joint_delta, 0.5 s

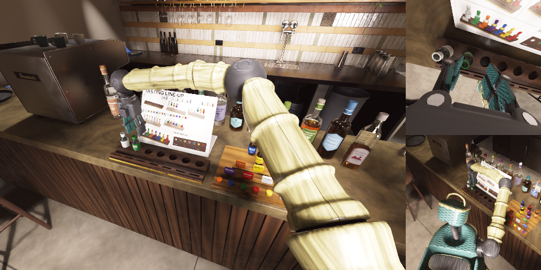R joints 108 9 68 68 114 80 -92, 875 97 151, 0 0 -100, -57 -82 0, 52. Torso joints 671. Base. Head -16 36. Camera 135 -23 615, 78 -22 -59, -27 -96 0

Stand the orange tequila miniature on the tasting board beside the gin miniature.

R552623488638502500501505 B500500500
